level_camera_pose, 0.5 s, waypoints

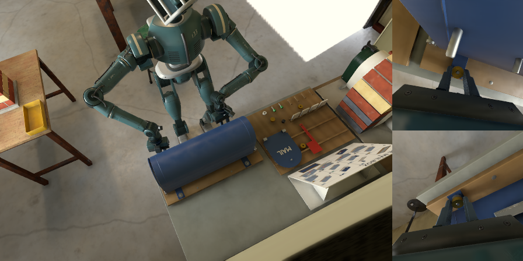R -289 1229 523, 12 96 -27, 99 -8 14, 26. L 64 1229 686, 21 92 -33, -86 1 -51, 26. Base. Camera 2023, -8 87 48, 100 9 0
R428807381512596473599492514026 L516807422521592467414501449026 B500500500

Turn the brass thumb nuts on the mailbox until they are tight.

R428807381512596473598484486042 L516807422521592467404512474042
